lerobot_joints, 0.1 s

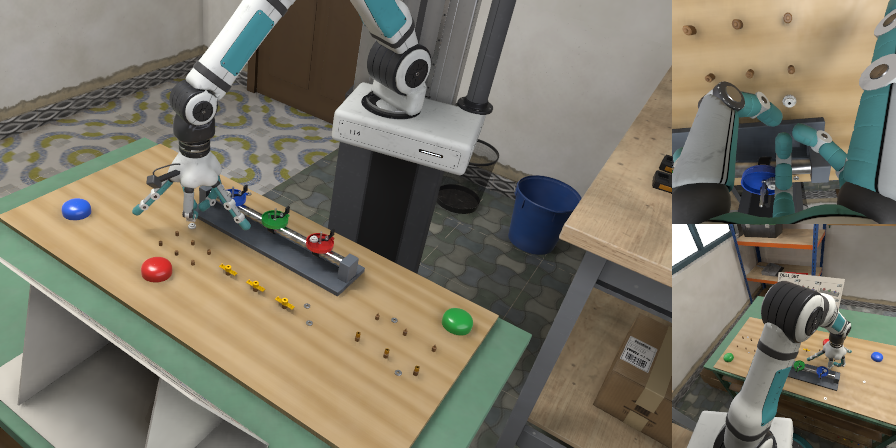R joints 33 32 107 0 41 131, 491 -280 53, 0 0 -100, -96 -28 0, 18, tips 0 -17 132, 111 -36 131, 10 14 132, -10 14 132, -111 -36 131. Torso joints 602. Base. Camera 1396 268 812, -78 -21 -58, -34 93 12
{"j1.pos": 33.0, "j2.pos": 32.2, "j3.pos": 107.2, "j4.pos": 0.0, "j5.pos": 40.7, "j6.pos": 130.8, "grip.pos": 11, "thumb_x.pos": 0.0, "thumb_y.pos": -16.6, "thumb_z.pos": 132.3, "index_x.pos": 111.1, "index_y.pos": -36.1, "index_z.pos": 130.9, "middle_x.pos": 9.8, "middle_y.pos": 14.0, "middle_z.pos": 132.4, "ring_x.pos": -10.3, "ring_y.pos": 13.7, "ring_z.pos": 132.3, "little_x.pos": -111.4, "little_y.pos": -36.0, "little_z.pos": 130.6, "t1.pos": 602.0, "forward.pos": 0.0, "left.pos": 0.0, "turn_left.pos": 0.0}

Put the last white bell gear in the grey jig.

{"j1.pos": 33.5, "j2.pos": 34.1, "j3.pos": 106.1, "j4.pos": 0.0, "j5.pos": 39.9, "j6.pos": 130.4, "grip.pos": 11, "thumb_x.pos": 0.0, "thumb_y.pos": -16.8, "thumb_z.pos": 132.3, "index_x.pos": 113.6, "index_y.pos": -37.3, "index_z.pos": 128.3, "middle_x.pos": 10.0, "middle_y.pos": 14.0, "middle_z.pos": 132.4, "ring_x.pos": -10.3, "ring_y.pos": 13.8, "ring_z.pos": 132.2, "little_x.pos": -114.1, "little_y.pos": -36.6, "little_z.pos": 127.8, "t1.pos": 602.0, "forward.pos": 0.0, "left.pos": 0.1, "turn_left.pos": 0.0}
